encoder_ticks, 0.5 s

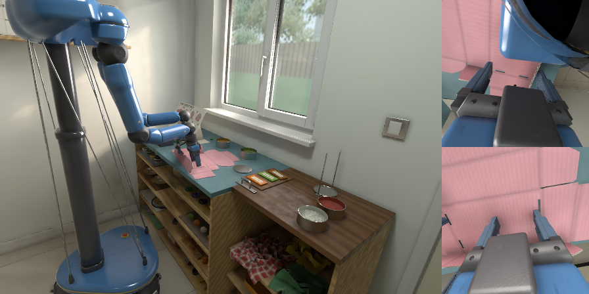R joints -21 8 84 -5 -80 22, 508 -74 837, 22 0 -98, -2 -100 0, 74. L joints -24 12 86 -2 -94 -67, 493 40 879, 8 0 -100, -100 2 -8, 94. Torso joints 772. Base. Camera -41 -1307 1416, 48 81 -33, 87 -49 5
1814,2139,2999,1994,1139,2301,74,1777,2189,3028,2029,974,1281,94,772,0,0,2048

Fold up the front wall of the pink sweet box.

1817,2144,2974,1999,1151,2292,74,1787,2223,2938,2024,1045,1275,94,771,0,0,2048
